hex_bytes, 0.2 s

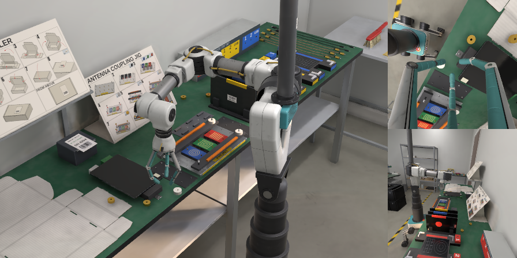R -112 1304 1641, -1 100 0, -80 0 60, 41, tips 0 -27 200, 23 14 200, -24 14 199. Base. Camera 1368, 0 55 84, 100 0 0

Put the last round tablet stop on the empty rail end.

73076A81680D7FC7CFC40800800800800800800800800800800800800
